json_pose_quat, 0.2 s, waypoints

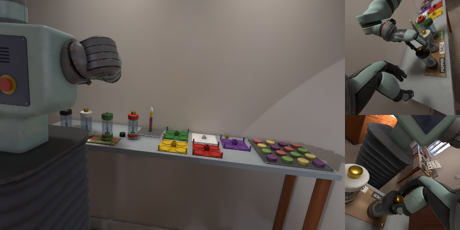R 378 117 1005, 0 0 -100, -97 22 0, 27, tips 12 20 104, 20 59 105, 6 59 106. L 369 262 1047, 0 0 -100, -77 64 0, 33, tips 13 -17 104, 20 -62 105, 6 -62 105. Base. Camera -521 -510 1244, 97 9 -24, 11 -99 8
{"right": {"position": [0.378, 0.117, 1.005], "rotation": [0.000, -0.624, 0.782, 0.003], "gripper": 0.027, "thumb": [0.012, 0.020, 0.104], "index": [0.020, 0.059, 0.105], "middle": [0.006, 0.059, 0.106]}, "left": {"position": [0.369, 0.262, 1.047], "rotation": [0.002, 0.424, -0.906, -0.001], "gripper": 0.033, "thumb": [0.013, -0.017, 0.104], "index": [0.020, -0.062, 0.105], "middle": [0.006, -0.062, 0.105]}, "base": [0.000, 0.000, 0.000]}

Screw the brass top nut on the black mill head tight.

{"right": {"rotation": [0.000, -0.622, 0.783, 0.000], "gripper": 0.018, "thumb": [0.013, 0.026, 0.104], "index": [0.020, 0.054, 0.105], "middle": [0.006, 0.053, 0.106]}, "left": {"position": [0.369, 0.262, 1.046], "gripper": 0.032, "thumb": [0.013, -0.016, 0.105], "middle": [0.006, -0.063, 0.105]}}
